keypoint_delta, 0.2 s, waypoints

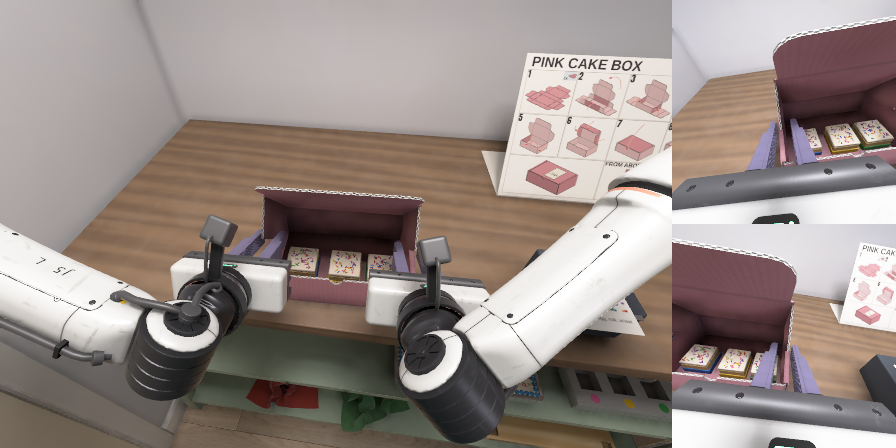R 115 380 305, 11 47 88, 99 0 -12, 25. L -106 379 332, 11 47 88, 99 0 -12, 24. Base. Head 0 46. Camera 1342, 0 72 70, 100 0 0

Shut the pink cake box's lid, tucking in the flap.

R500500499500499500500499500 L500500499500499500500499500 B474500500
